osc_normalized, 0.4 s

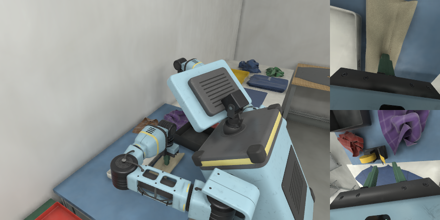R 571 -505 167, -33 0 -94, 94 1 -33, 40. L 420 6 31, 0 1 -100, -100 0 0, 0. Base. Camera -28 707 821, 47 -72 -50, -84 -54 -1

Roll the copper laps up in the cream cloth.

[0.000, 0.000, -0.003, 0.000, 0.000, 0.000, 0.27, 0.016, -0.001, 0.006, 0.000, 0.000, 0.000, 1.00, 0.000, 0.000, 0.000]
